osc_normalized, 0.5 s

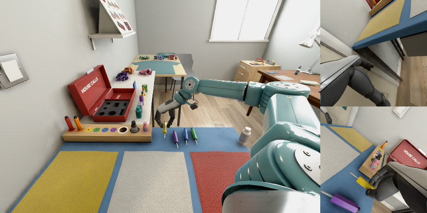R 453 -456 905, -1 9 -100, 81 59 4, 14, tips 15 30 125, 21 59 126, 4 60 125. L 332 106 794, -3 0 -100, -100 0 3, 96, tips 15 12 123, 21 -106 124, 4 -106 125. Base. Head -50 32. Camera 155 -69 1313, 55 -65 -53, -77 -64 0

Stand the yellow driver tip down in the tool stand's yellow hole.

[0.356, 0.120, 0.312, -0.210, -0.277, 0.099, 0.99, 0.000, 0.000, 0.000, 0.000, 0.000, 0.000, 0.000, 0.000, 0.000, 0.000, 0.000, 0.000, 0.000, 0.000, 0.000, -1.00, 0.000, 0.000, 0.000, 0.000, 0.000, 0.000, 0.000, 0.000, 0.000, 0.000, 0.000, 0.000, 0.000, 0.000]
